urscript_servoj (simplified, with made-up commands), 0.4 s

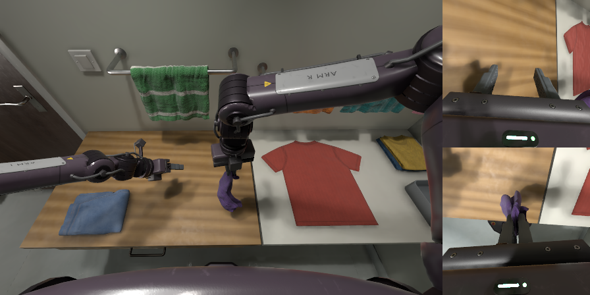R joints 108 17 -111 106 -71 12 -13, 421 -28 1060, 0 0 -100, 18 -98 0, 6. L joints 84 63 -125 104 -10 0 -57, 507 190 930, 42 -52 -74, -13 -85 52, 62. Torso joints 850. Base. Head 0 52. Camera 131 2 1553, 61 0 -79, 0 -100 0
right: servoj([1.8773, 0.3034, -1.9304, 1.8530, -1.2358, 0.2008, -0.2199])
right: rq_move(240)
left: servoj([1.4592, 1.1001, -2.1740, 1.8142, -0.1812, -0.0044, -0.9964])
left: rq_move(112)
set_torso([0.850])
set_base([0.000, 0.000, 0.0000])
set_head([0.0017, 0.9070])

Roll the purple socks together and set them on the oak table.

right: servoj([1.9802, 0.3189, -1.9428, 1.8559, -1.2368, 0.2995, 0.0192])
right: rq_move(239)
left: servoj([1.3948, 1.1484, -2.1322, 1.9643, -0.1138, -0.1560, -1.2526])
left: rq_move(103)
set_torso([0.848])
set_base([0.000, 0.000, 0.0001])
set_head([0.0017, 0.9054])
